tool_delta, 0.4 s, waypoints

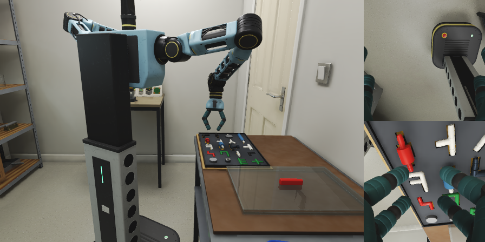R 152 332 1013, -6 96 -27, 98 0 -21, 30, tips 19 -23 131, 19 23 131, -19 23 131, -19 -23 131. L -332 136 1480, 0 100 0, 87 0 -50, 112, tips 19 66 131, 19 -66 131, -19 -66 131, -19 66 131. Base. Camera 430, 0 29 96, 100 -1 0

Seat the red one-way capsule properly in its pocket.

R504473510492492475499i500499500m500500500r500500500 L500500500500500500500
